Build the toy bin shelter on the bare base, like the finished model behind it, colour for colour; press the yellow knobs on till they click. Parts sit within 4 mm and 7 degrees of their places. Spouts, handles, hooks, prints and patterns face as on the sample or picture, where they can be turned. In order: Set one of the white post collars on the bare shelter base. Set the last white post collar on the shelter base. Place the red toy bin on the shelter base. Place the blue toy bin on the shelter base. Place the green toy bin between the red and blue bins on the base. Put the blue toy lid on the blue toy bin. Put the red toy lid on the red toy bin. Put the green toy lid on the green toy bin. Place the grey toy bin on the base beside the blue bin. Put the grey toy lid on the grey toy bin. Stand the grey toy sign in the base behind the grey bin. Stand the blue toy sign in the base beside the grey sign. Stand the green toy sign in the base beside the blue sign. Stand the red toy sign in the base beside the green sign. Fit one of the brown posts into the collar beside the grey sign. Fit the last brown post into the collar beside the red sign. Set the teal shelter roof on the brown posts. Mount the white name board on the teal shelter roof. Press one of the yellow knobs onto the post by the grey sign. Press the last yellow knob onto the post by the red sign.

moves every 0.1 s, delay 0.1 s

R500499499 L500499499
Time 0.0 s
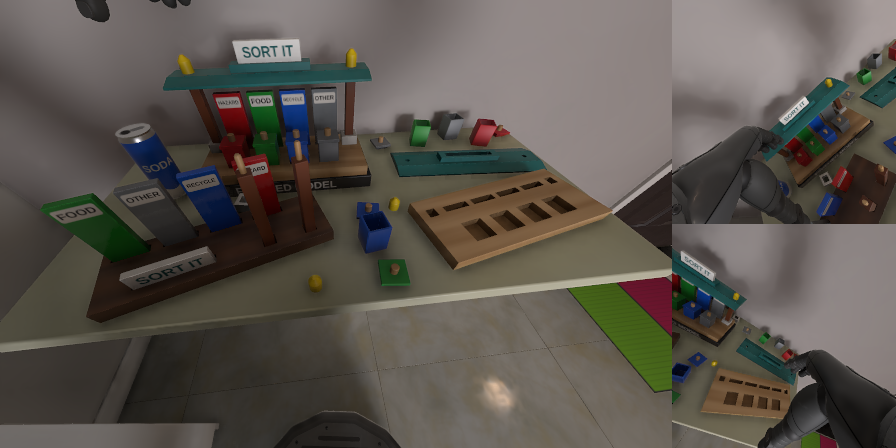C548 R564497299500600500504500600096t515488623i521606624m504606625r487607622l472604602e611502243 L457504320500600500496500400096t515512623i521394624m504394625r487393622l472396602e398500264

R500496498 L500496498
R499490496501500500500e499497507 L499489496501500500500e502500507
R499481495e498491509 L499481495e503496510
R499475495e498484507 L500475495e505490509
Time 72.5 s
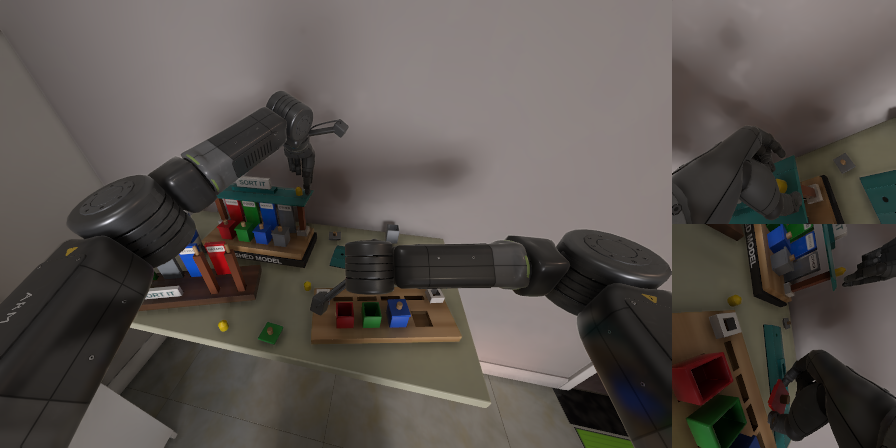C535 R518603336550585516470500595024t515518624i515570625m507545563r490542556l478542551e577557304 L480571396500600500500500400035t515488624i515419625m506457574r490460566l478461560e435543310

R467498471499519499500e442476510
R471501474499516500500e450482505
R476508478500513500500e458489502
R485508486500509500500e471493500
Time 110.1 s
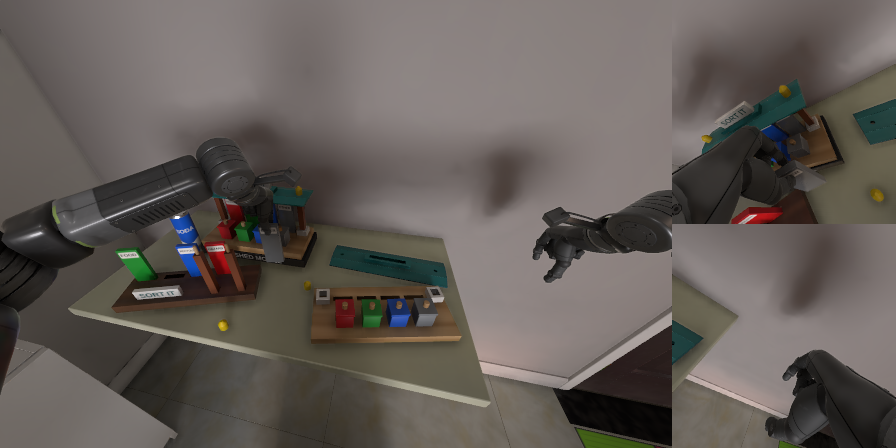C535 R618596340500600500535500594037t515511624i515583626m506543574r490540566l479539559e633552241 L463583362500600500506500400001t515465624i517444626m506455562r490457556l478458551e397550298

L557499485500501499500e537494521
L556500485e541493520
L556500484500501500500e542495518
L556501483500501500500e546497517
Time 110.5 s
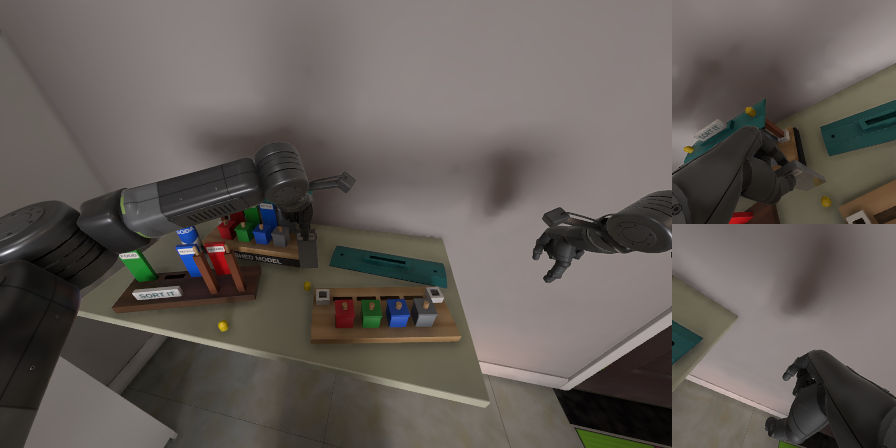C535 R618596340500600500535500594037t515511624i515583626m506543574r490540566l479539559e633552241 L484584357500600500505500400001t515465624i517444626m506455562r490457556l478458551e408549305

L557501483e547496514
L557501483500501500500e551497512
L557501482500502500500e553497509
L557502482e552496505
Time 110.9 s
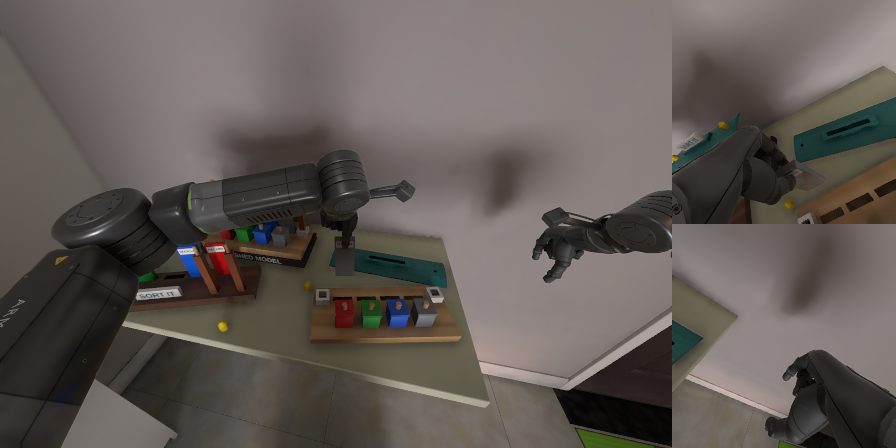C535 R618596340500600500535500594037t515511624i515583626m506543574r490540566l479539559e633552241 L507585350500600500503500400001t515465624i517444626m506455562r490457556l478458551e427547310

L556502483501501499500
L556503482501501499500
L556504482e555492494
L554505483500501500500e554490490
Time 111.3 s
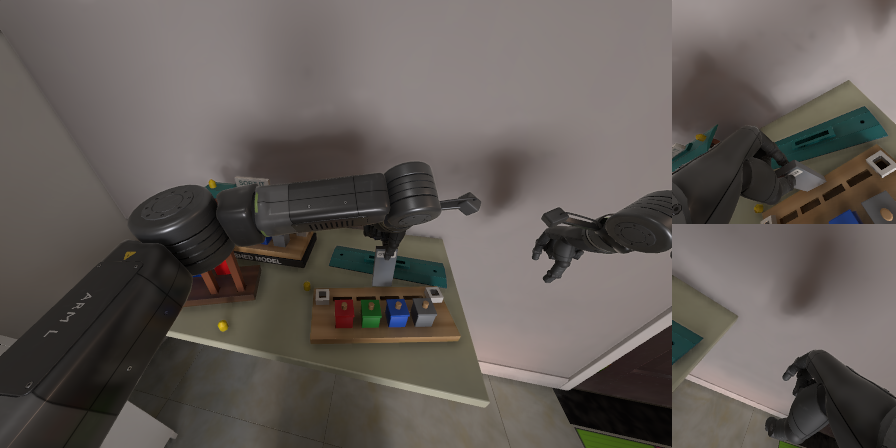C535 R618596340500600500535500594037t515511624i515583626m506543574r490540566l479539559e633552242 L533587342500600500502500400001t515465624i517444626m506455562r490457556l478458551e454545310

L545508486e545495489
L533510490500501499500
L516508494
hold
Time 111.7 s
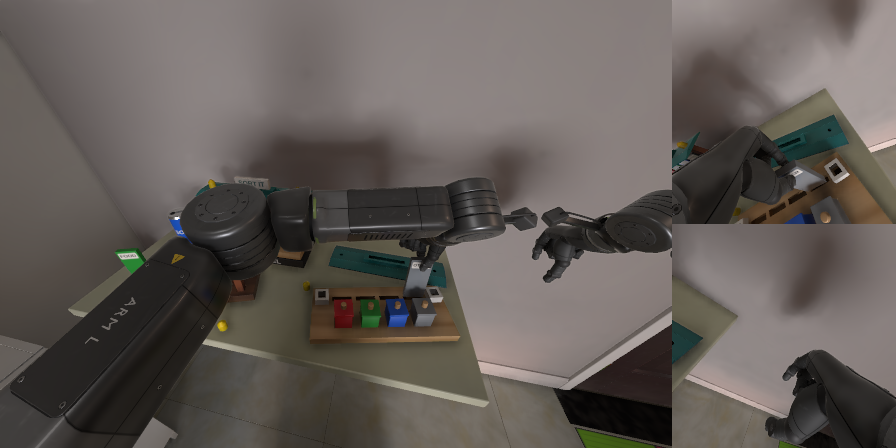C535 R618596340500600500535500594037t515511624i515583626m506543574r490540566l479539559e632552242 L547590338500600500501500400001t515465624i517444626m506455562r490457556l478458551e465544307

hold
hold
hold
hold
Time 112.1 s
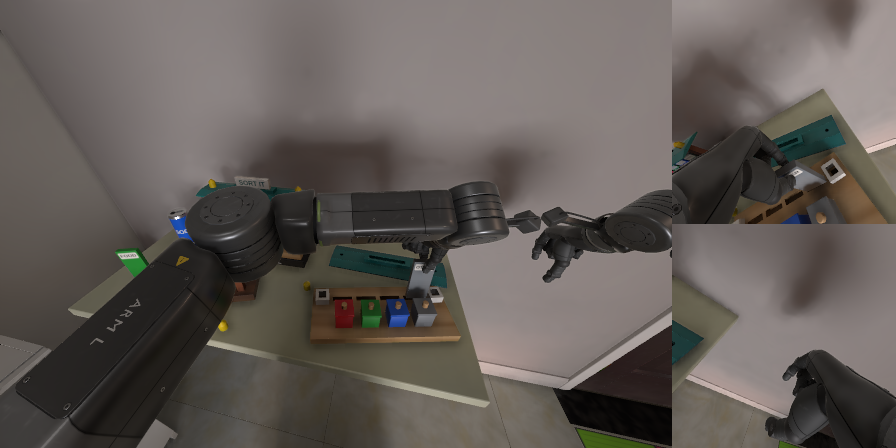C535 R618596340500600500535500594037t515511624i515583626m506543574r490540566l479539559e633552242 L547591338500600500501500400001t515465624i517444626m506455562r490457556l478458551e467545307

hold
L498498499
hold
Lt503489497r500499500
